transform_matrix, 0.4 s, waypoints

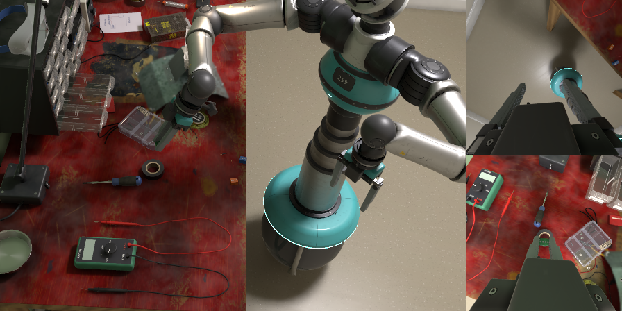R 515 -248 134, 43 -23 -87, -48 -88 0, 19. L 331 230 247, 0 0 -100, 0 -100 0, 80. Camera 1071 483 1274, -47 -39 -79, -72 69 8
right matrix: 0.764 -0.481 0.429 0.515 -0.422 -0.877 -0.231 -0.248 0.487 -0.005 -0.873 0.134; gripper: 0.019
left matrix: 1.000 0.000 0.001 0.331 0.000 -1.000 -0.005 0.230 0.001 0.005 -1.000 0.247; gripper: 0.080

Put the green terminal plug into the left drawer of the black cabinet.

right matrix: 0.667 -0.641 0.381 0.555 -0.557 -0.768 -0.317 -0.385 0.496 -0.001 -0.868 0.151; gripper: 0.001
left matrix: 1.000 0.000 0.001 0.331 0.000 -1.000 -0.004 0.230 0.001 0.004 -1.000 0.246
